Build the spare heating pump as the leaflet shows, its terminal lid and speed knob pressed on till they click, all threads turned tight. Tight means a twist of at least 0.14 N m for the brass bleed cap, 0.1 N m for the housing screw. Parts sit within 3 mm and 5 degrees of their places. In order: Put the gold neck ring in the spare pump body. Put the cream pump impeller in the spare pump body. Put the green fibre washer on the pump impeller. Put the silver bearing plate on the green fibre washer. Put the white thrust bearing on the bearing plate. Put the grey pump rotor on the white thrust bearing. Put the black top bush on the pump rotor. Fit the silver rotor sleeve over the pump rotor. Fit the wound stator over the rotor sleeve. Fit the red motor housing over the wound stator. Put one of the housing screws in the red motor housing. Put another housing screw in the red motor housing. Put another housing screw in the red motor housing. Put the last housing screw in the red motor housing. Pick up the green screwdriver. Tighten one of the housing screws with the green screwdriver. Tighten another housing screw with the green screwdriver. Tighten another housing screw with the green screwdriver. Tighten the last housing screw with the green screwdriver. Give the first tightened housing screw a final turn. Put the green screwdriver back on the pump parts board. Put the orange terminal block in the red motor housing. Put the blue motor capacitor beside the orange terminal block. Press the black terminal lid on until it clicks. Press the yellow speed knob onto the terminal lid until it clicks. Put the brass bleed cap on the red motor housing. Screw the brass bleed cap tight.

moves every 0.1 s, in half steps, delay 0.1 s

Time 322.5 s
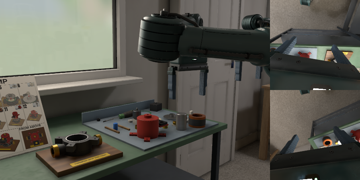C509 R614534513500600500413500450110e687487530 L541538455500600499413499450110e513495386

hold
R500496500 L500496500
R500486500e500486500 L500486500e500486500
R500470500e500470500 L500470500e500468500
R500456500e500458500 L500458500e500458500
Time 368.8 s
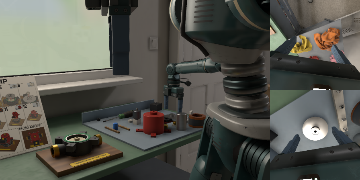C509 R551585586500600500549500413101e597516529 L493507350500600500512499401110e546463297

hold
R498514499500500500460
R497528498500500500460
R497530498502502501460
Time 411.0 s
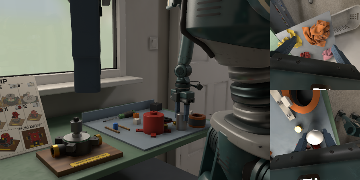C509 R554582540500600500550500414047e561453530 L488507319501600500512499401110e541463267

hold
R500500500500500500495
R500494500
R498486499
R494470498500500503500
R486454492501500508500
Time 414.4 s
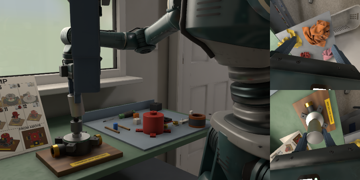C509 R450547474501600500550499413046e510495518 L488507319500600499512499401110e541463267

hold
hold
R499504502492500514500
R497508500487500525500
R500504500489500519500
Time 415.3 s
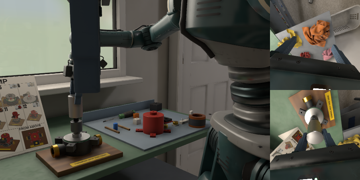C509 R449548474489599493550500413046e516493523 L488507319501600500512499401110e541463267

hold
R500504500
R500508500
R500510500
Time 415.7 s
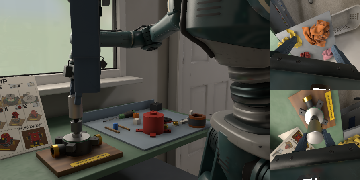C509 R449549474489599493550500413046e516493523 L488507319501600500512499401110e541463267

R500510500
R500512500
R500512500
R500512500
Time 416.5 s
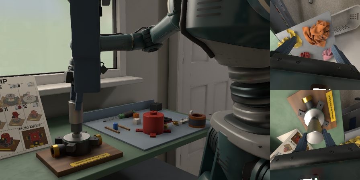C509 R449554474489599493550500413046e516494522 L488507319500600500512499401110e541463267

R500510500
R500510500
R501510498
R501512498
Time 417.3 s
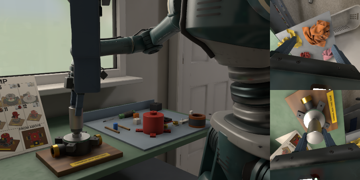C509 R449559474489599493550500413046e517496522 L488507319501600500512499401110e541463267

R500510500
R500510500
R500510500
R500510500
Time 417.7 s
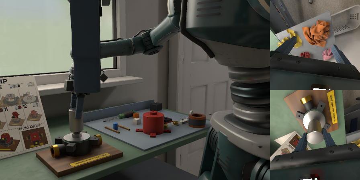C509 R449561474489599493550499413046e517497521 L488507319501600500512499401110e541463267

R500512500
R500512500
R500510500
R500510500
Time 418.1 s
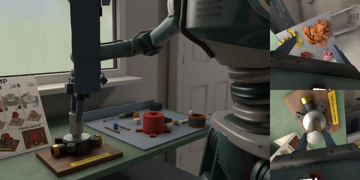C509 R449563474489599493550500413046e517498521 L488507319501600500512499401110e541463267

R500510500
R500510500
R500510500
R500510500
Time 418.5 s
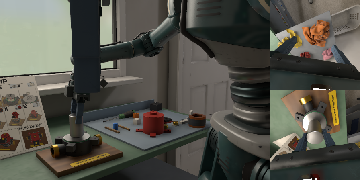C509 R449566474489599493550500413046e517499520 L488507319501600500512499401110e541463267

R500510500
hold
hold
hold
Re506522492
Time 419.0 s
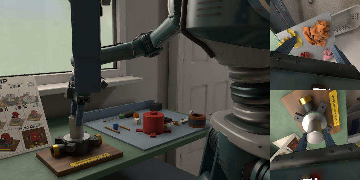C509 R449567474489599493550500413046e517499520 L488507319500600500512499401110e541463267

R498504499e515540486
Re517546483
Re516544482
Re515546479
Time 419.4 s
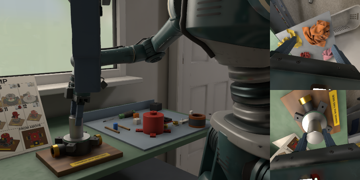C509 R449567474488599493550500413046e519505518 L488507319500600500512499401110e541463267

Re516546474
Re513536478
hold
hold
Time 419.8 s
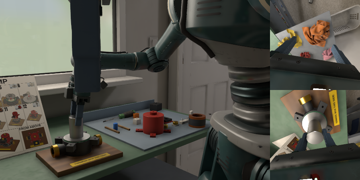C509 R449567474488599493550500413046e522514513 L488507319500600500512499401110e541463267

R500500500
hold
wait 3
R500500500500500500540
R500500500500500500540
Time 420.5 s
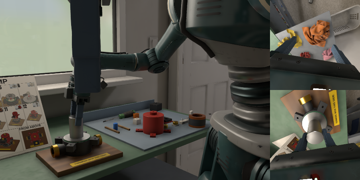C509 R449567474489599493550499413046e522514513 L488507319501600500512499401110e541463267

R500500500500500500540
R500500500500500500537
hold
hold
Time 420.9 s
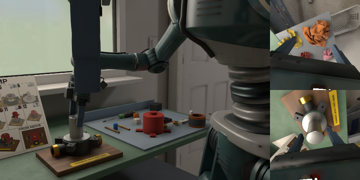C509 R449567474489599493550499413079e522514513 L488507319500600500512499401110e541463267

hold
hold
R500488500
R502460501
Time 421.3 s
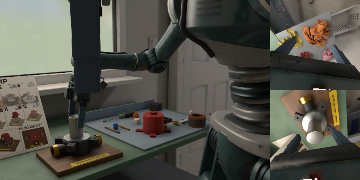C509 R449567474489599493550499413094e522514513 L488507319500600500512499401110e541463267

R516446512
R547462531501502498500
R572486546501506498500
R584498555501508498500
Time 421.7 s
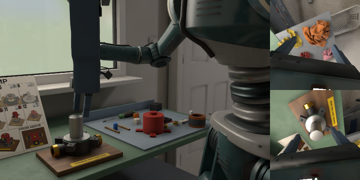C509 R456558478489599494549500413094e525509518 L488507319501600500512500401110e541463267

R581502552500506497500e558376563
R562502537500504497500e524360549
R545502527e488346531
R538504519501502498500e452328505 Le502500501
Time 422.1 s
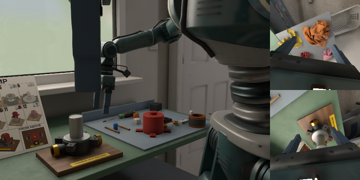C509 R471558488489599494544499410094e536486530 L488507319500600500512499401110e541463267

R536504518501502496500e437334485
R540502531
R563506542500504497500
R586508556501508498500
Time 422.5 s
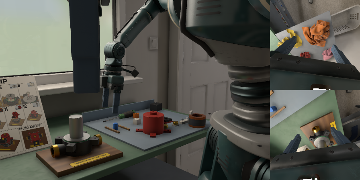C509 R479559493491599495543499410094e527454529 L488507319501600500512499401110e541463267

R595508563501510498500
R596510561502508497500
R595510563501506496500
R596512561501506496500
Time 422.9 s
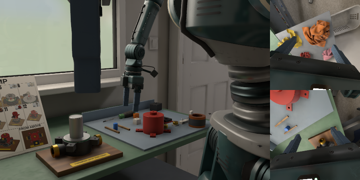C509 R499561506492600497537500407094e529438524 L488507319501600500512499401110e541463267

R598512562502508497500
R596514561502508497500
R598514562501508496500
R596514561501508496500
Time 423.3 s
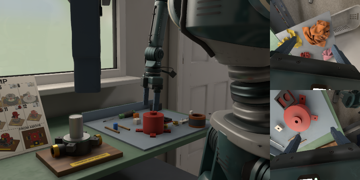C509 R519564519494600498533500405094e534434524 L488507319500600500512500401110e541463267

R596514561502508497500
R596516561502508497500
R596516561501508496500
R596516561501508496500
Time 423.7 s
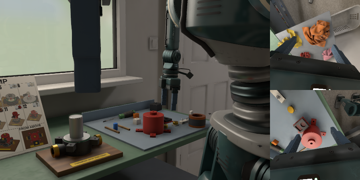C509 R540567532496600499527500404094e542436526 L488507319500600500512500401110e541463267

R596518561502508497500
R596520561502508497500
R595520560501508496500
R588520555501508496500
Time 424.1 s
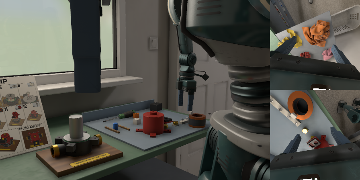C509 R560570545498600499522500402094e545442528 L488507319500600500512500401110e541463267

R572522546
R555524537501504498500
R529516521
hold
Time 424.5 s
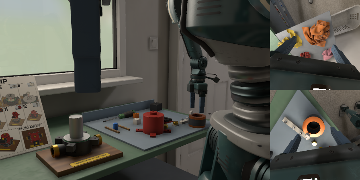C509 R574575554500600499518499402094e545453531 L488507319500600500512500401110e541463267

hold
hold
R500520500e488526504
R502542501e481550506
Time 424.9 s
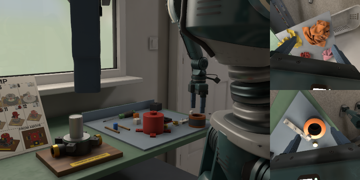C509 R574575554500600500518500402094e545455532 L488507319500600500512499401110e541463267

R502552501501500498500e479558505
R500550503
R500542500
R498530499
